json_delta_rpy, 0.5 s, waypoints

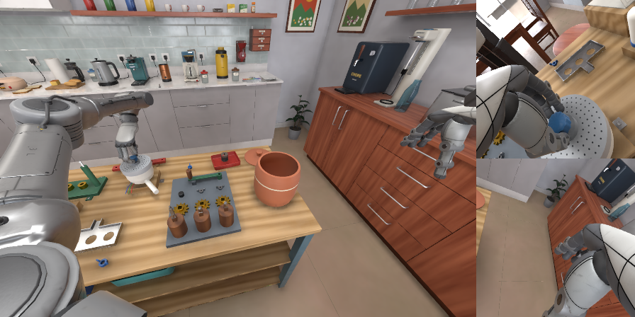R 567 -290 373, 0 0 -100, 100 0 0, 104, tips 9 -10 133, 25 112 135, 7 113 135, -11 113 131. L 536 642 168, 0 0 -100, 92 39 0, 29, tips 15 -27 134, 26 -73 135, 6 -72 135, -12 -46 60. Base. Head 18 38. Camera 138 27 609, 75 24 -62, 31 -95 0

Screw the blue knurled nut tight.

{"right": {"position": {"x": 0.0, "y": 0.3, "z": 0.1}, "rotation": {"roll": 0.1, "pitch": 0.0, "yaw": 0.0}}, "left": {"position": {"x": -0.6, "y": 0.7, "z": 0.0}, "rotation": {"roll": 0.3, "pitch": 0.0, "yaw": 53.8}, "grip": 0.35, "thumb": {"thumb_x": -0.2, "thumb_y": 2.5, "thumb_z": -0.3}, "index": {"index_x": -0.1, "index_y": -4.0, "index_z": -0.1}, "middle": {"middle_x": 0.0, "middle_y": -4.1, "middle_z": 0.0}, "ring": {"ring_x": 1.0, "ring_y": 2.5, "ring_z": 9.8}}}
